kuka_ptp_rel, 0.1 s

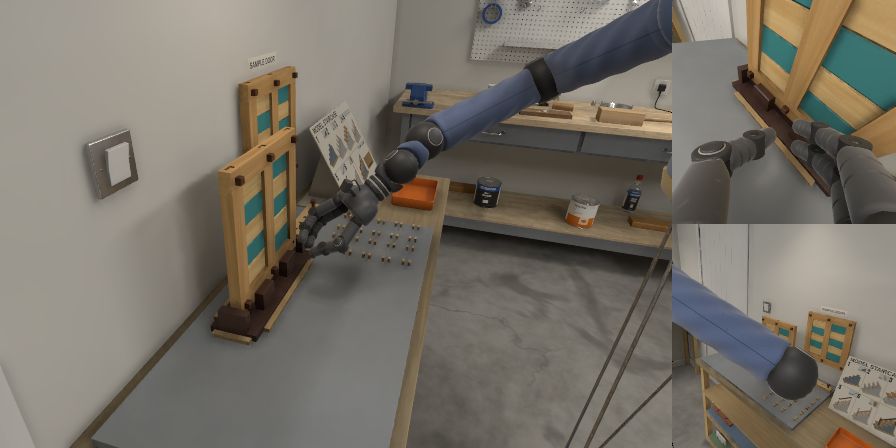R joints 42 58 -72 112 -16 -26 146, 770 -186 126, 63 47 -62, 70 -70 18, 20, tips 0 -22 176, 15 20 178, -15 21 178. Torso joints 882. Base. Camera 492 643 637, 23 -85 -46, -96 -28 4

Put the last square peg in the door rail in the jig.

PTP_REL {A1 2.16, A2 1.13, A3 -0.47, A4 -1.91, A5 -4.02, A6 3.87, A7 -3.55}
GRIP(19.2)
SET_torso({t1 0.9})
